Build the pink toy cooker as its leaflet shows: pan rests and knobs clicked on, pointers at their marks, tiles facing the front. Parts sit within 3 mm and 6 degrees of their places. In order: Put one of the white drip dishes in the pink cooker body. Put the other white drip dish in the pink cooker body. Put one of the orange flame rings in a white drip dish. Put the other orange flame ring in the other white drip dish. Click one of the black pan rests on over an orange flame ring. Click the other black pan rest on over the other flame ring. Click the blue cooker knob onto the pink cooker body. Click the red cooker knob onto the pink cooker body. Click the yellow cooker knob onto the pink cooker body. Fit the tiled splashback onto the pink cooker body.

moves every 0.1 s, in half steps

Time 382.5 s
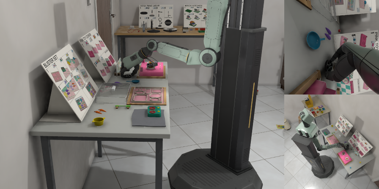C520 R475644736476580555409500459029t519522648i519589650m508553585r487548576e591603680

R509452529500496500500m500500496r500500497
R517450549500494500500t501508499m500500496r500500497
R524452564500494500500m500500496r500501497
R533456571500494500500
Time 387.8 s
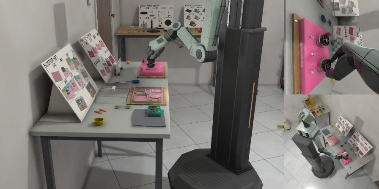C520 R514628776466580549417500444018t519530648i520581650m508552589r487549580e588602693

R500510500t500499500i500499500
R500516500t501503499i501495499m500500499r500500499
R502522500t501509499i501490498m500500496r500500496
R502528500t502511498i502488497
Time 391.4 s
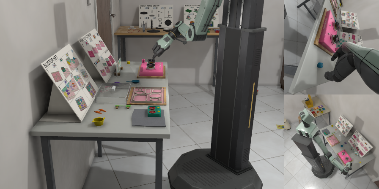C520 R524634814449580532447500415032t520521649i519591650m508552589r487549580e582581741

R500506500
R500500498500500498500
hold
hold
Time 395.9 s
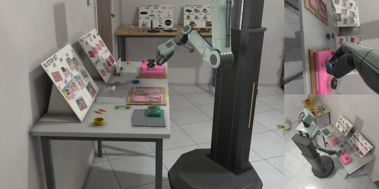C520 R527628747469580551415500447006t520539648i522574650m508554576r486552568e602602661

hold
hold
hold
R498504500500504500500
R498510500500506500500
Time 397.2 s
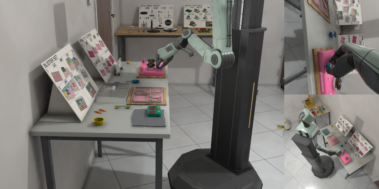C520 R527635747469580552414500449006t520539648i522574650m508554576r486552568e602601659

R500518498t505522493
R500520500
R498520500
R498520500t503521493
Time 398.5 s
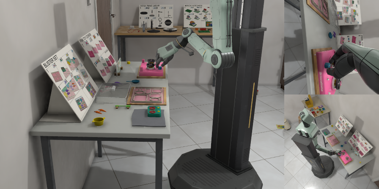C520 R527632747469580552414500449009t519537648i522576650m509554576r486552568e602601659

R494456503t500491501i499509500m500499506r500498505
R484456505t500489500i498511500m500500507r501497508
R473462513t501492500m499500507r501497508
R463474518t501495500m499500507r500499506
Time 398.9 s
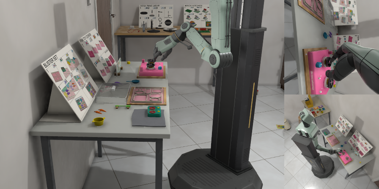C520 R524623748470580552414500449025t519526648i520587650m508553583r487549575e601602665

R460486518m500499506r500500504
R467494515m500499504r500500503
R477498510m500500502
R488500505
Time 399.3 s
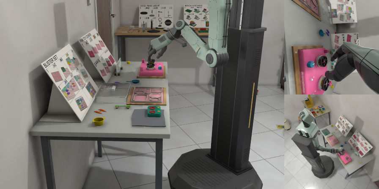C520 R517621752470580552414500449027t519524649i520588650m508552588r487548579e598603672

hold
R500500500m500500501
hold
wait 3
R497500494500502500500
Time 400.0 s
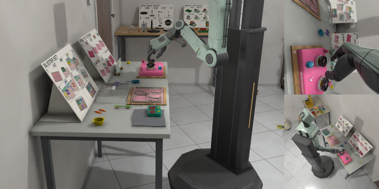C520 R516621752470580552414500449027t519524649i520588650m508552589r487548579e598603672

R495500486498504498500
R490498477496504496500
R485498465494506497500
R479496450492510497500
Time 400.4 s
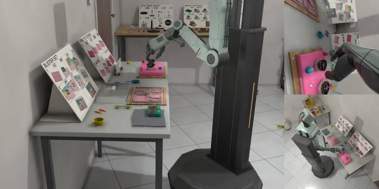C520 R514621748473582551412500452027t519524649i520588650m508552589r487548579e599603671

R472496438487514495500
R465496427483518494500
R460498419481518494500
R458498418481518494500
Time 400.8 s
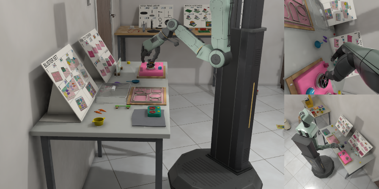C520 R507620731484589544406500465027t519524649i520588650m508552589r487548579e603603671

R456498418479520494500
R450500416478520496500
R446502415478520496500
R442504415476522496500
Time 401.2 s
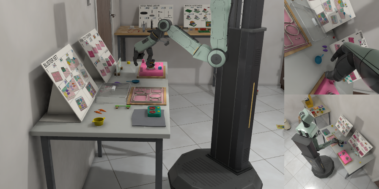C520 R496621712494595531402501480027t519524649i520588650m508552589r487548579e599603676

R436506418476522498500
R431508426476518498500
R423508433478516500500
R418510443480516500500
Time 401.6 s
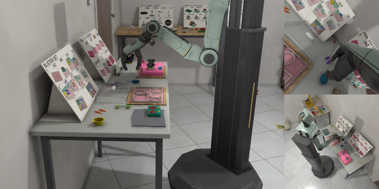C520 R481623694500599515400501495027t519524649i520588650m508552589r487548579e587603679

R413512456482512502500
R413512470484508502500
R416512482486506503500
R421512491488506503500
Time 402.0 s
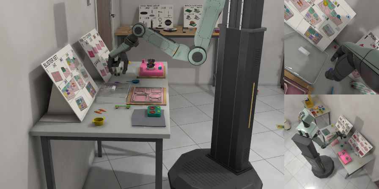C520 R462625686501600504400501503027t519524649i520588650m508552589r487548579e571601680

R424512499490504503500
R428512505494502503500
R432510508
R434510508502500502500
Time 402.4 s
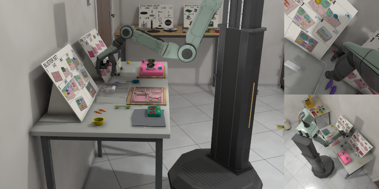C520 R446628685501600499400501505027t519524649i520588650m508552589r487548579e557596681

R434510508504500502500
R436510508506498503500
R437512510508498503500
R435514512510498501500
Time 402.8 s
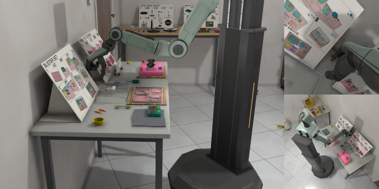C520 R431631687501600503400501505027t519524649i520588650m508552589r487548579e545591681

R435512514510496501500
R437512516510496503500
R439514518510498503500
R444512519510500501500
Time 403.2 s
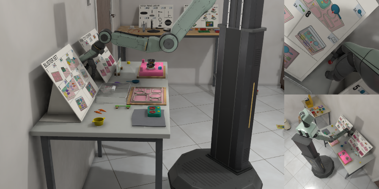C520 R417634689501599511400501502027t519524649i520588650m508552589r487548579e532582682

R452510519508500501500
R463508518506498503500
R473506515506498503500
R483504512
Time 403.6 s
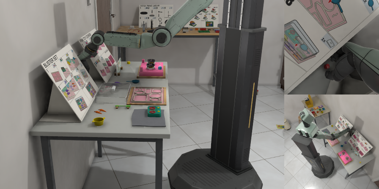C520 R408636693501599516400501502027t519524649i520588650m508552589r487548579e524575682

R491502507502500502500
hold
R498500502
hold
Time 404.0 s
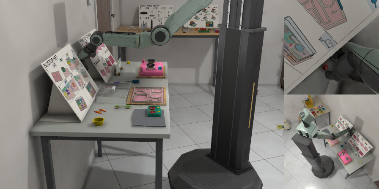C520 R407636693500599517400500502027t519524649i520588650m508552589r487548579e523574682

hold
hold
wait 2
R498510502t500502500i500498500
R498518502t500505500i500495500
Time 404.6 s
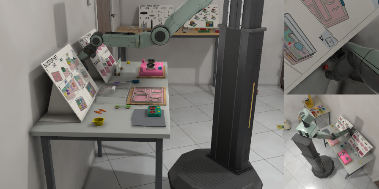C520 R407638694500599517400500502026t520525649i520588650m508552589r487548579e523574682

R498522502
R498522502t500504500i500495500
R500522502t500504500i501495500
R500520500i501495500
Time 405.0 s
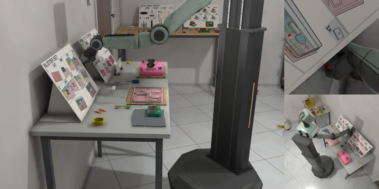C520 R406643694500599517400500502018t520530649i520582650m508552589r487548579e522573683

R500514500t500504500i501495500
R500508500t500504500i500495500
Rt500504500i500495500
Rt500504500i500495500
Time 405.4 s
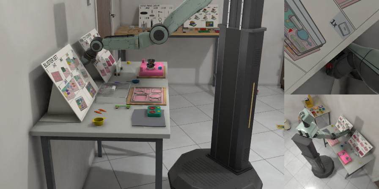C520 R406644694500599517400500502010t520534649i521576650m508552590r487548579e521572683

Rt499504500i500495500
R500500500t499500500i500499500
Rt500508497i501491497m500500498r500500499
Rt502517495i503483494m500500496r500500496
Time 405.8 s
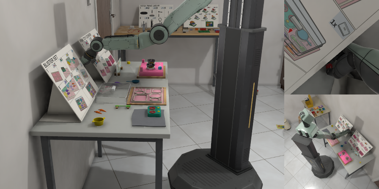C520 R406644694500599517400500502009t519535649i521574650m508552589r487548579e521572683

R500498500t503523493i504478492
R500490500i504480492m500500496r500500496
R504482498t503522493i504479492m500500496r500500497
R512470495498500500500i503479492m500500496r500500497
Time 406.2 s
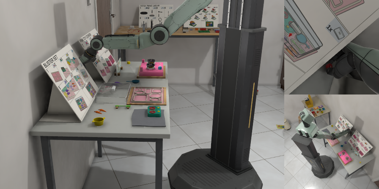C520 R407641694500599517400500502006t519537648i523572650m508552583r487548574e522573683

R523462490496500498500m500500496r500501497
R541462486494500499500m500500496r500501497
R553468483490500499500
R561476482490502499500m500500497r500501497
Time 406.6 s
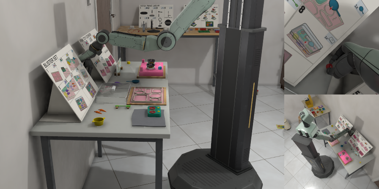C520 R416633690500599511400499502006t519537648i522572650m508552579r487549571e531581682

R565480484490502499500
R567484486490504499500t504522493m500501498r500501498
R567486490490504499500m500501498r500501498
R569488491492502497500
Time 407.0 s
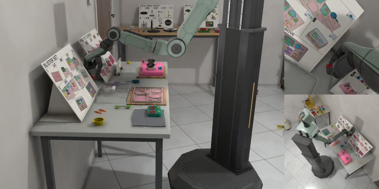C520 R431630687499600504400499504007t520537648i522572650m508553576r487551568e544590682

R570488493492502497500
R570488495492502499500
R570490495494502499500
R574490495498500498500
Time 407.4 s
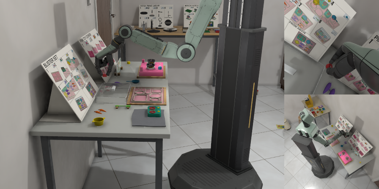C520 R447627686499600500400499506007t520537648i522572650m508553576r487551567e557596681

R578490497502498498500
R585488502506496497500
R589488508508494497500
R594488517508490497500
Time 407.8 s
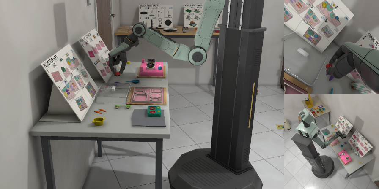C520 R466624687499600505400499502007t520537648i522572650m508553576r487551567e573601680

R597488527508488497500
R594490539508486497500
R591492552508486497500
R586492560508484497500
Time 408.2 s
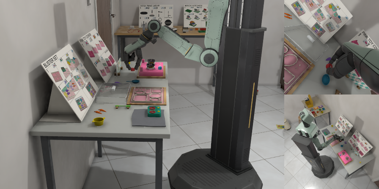C520 R484621695498600510400499492007t520537648i522572650m508553576r487551567e590603679

R581494567508484497500t505523493i503480493m500501500r500501500
R573496571506484499500
R567498574504484500500
R562500577504484498500
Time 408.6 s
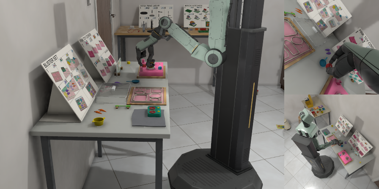C520 R503620712496599514402499478007t521538648i522573650m508554576r487552567e598603676

R556500577504484498500
R552502579504484498500
R552502585504484498500
R551502590502484498500
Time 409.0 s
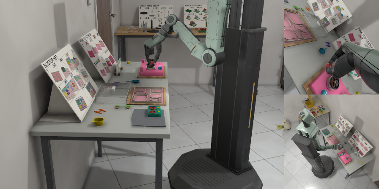C520 R513620728494599515405499467007t521538648i522573650m508554576r487552567e594603678

R547504594502484498500
R543506596502484498500
R537510589502486498500
R530512580502488498500
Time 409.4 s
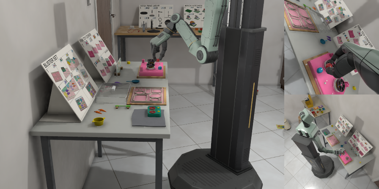C520 R523622750492599515411499455007t522538648i522573650m508554576r487552567e588603689

R525516568502490498500
R517518555502492500500
R512520539502494500500
R506520526502496498500
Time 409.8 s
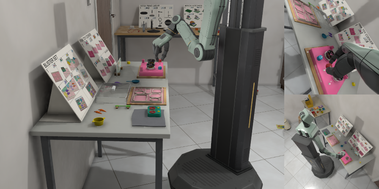C520 R527626761491598515414499450007t522538648i522573650m508554576r487552567e586601698

R503516514500496498500
R503510506
Rt502521493
hold
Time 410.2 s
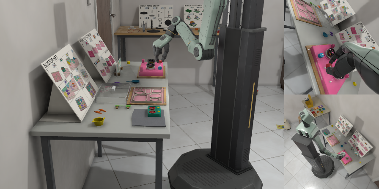C520 R527628762491599514414500448007t521538648i522573650m508554576r487552567e586601699

R500500500
hold
hold
R500506502
R500512502
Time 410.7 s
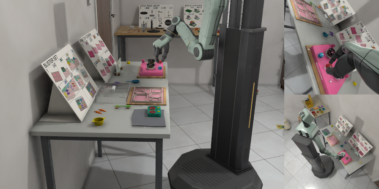C520 R527628762491599515414500448007t521538648i522573650m508554576r487552567e586601699

R500514502
R500514500
R500514500
R500514500
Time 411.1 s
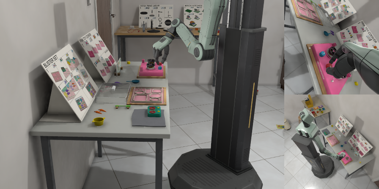C520 R527632763491599514414500449007t521538648i522573650m508554576r487552567e586601699

R500512500
R500508498
R500504498
R500502500
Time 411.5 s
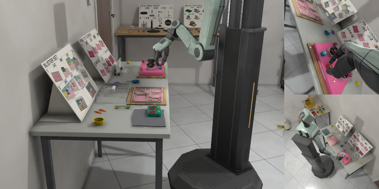C520 R527634762491599515414500448007t521538648i522573650m508554576r487552567e586601698

hold
hold
Rt502516495i501484494
Rt500505499i500494499
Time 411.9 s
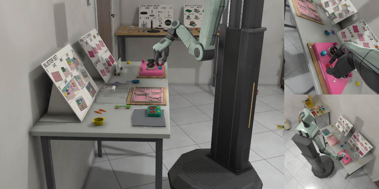C520 R527634762491599515414500448007t521538648i522573650m508554576r487552567e586601698

Rt500499500i501500500
Ri501501500
hold
Rt500500499i500501500
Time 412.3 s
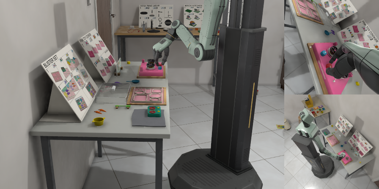C520 R527634762491599515414500448010t521535649i522575650m508554576r487552567e586601698

Rt500498500i500503500
Rt500493500i499508500m500499504r500498503
Rt499489500i498511499m500498508r500497507
Rt499490500i498510499m500498509r500497508
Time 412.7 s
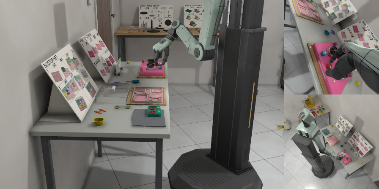C520 R527634762491599515414500448019t521529649i521583650m508553580r487550570e586601698

Rt499494500m500499508r500498507
Ri499502500m500500506r500500506
Rr500500504
R500496500
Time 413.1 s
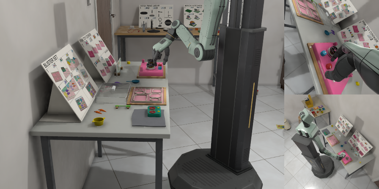C520 R527634762491599515414500448028t520523648i520588650m508552588r487548579e586601698

R500494500
Rm500500501
R500496500502502500500
R500496498504510502500
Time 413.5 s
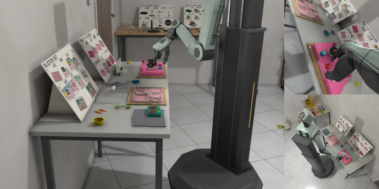C520 R527633763491598515414500449028t520523648i520588650m508552589r487548579e586601698

R500496498504518504500
R500496498506526503500
R500498496508532503500
R500498496508534503500
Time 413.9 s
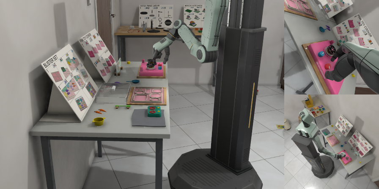C520 R527632762493597521406500466028t520523648i520588650m508552589r487548579e589602690

R500496498510534503500
R498496498510534501500
R498498496510532501500
R500498496510532501500
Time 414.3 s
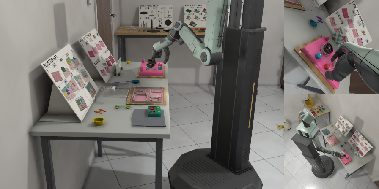C520 R527631762497596528401501489028t520523648i520588650m508552589r487548579e593603680

R498496496510534501500
R498496498510534501500
R498498498510532499500
R498498498512532497500
